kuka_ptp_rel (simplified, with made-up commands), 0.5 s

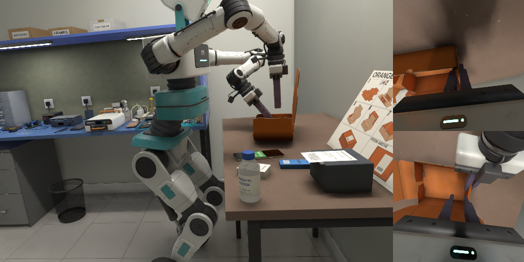R joints 113 5 -112 86 -65 69 -107, 449 41 120, 3 7 -100, -1 100 7, 29. L joints 87 27 -110 132 -142 90 -68, 424 84 38, 61 1 -79, -1 100 1, 8. Torso joints 272. Base. Camera 492 -1135 303, -32 92 -23, 95 31 -8

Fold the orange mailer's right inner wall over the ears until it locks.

R: PTP_REL {A1 6.54, A2 18.74, A3 -3.85, A4 16.87, A5 -3.77, A6 0.13, A7 -2.70}
R: GRIP(60.4)
L: PTP_REL {A1 -0.15, A2 0.22, A3 -0.16, A4 0.16, A5 -0.50, A6 -0.32, A7 0.22}
L: GRIP(0.0)
SET_torso({t1 1.3})
